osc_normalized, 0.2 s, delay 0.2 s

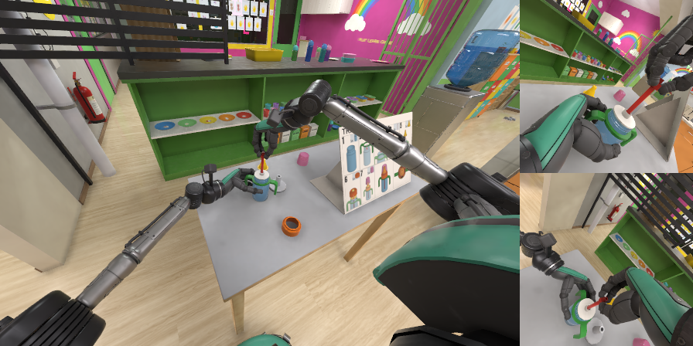R 522 -266 193, 4 1 -100, 95 32 4, 4, tips 14 37 124, 24 57 125, 6 55 125, -10 43 56, -22 42 51. L 527 -261 66, -42 -86 -29, -90 44 -1, 55, tips 15 -10 125, 22 -80 125, 4 -80 126, -12 -78 121, -27 -75 109. Base. Head -27 33. Camera 141 -40 489, 66 -38 -65, -45 -89 6

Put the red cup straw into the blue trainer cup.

[-0.010, -0.002, -0.116, 0.000, 0.000, 0.000, 1.00, 0.000, 0.000, 0.000, 0.000, 0.000, 0.000, 0.000, 0.000, 0.000, 0.000, 0.000, 0.000, 0.000, 0.000, 0.000, 0.000, 0.000, 0.000, 0.000, 0.000, 0.000, 0.17, 0.000, 0.000, 0.000, 0.000, 0.000, 0.000, 0.000, 0.000, 0.000, 0.000, 0.000, 0.000, 0.000, 0.000, 0.000, 0.000, 0.000, 0.000, 0.000, 0.000]
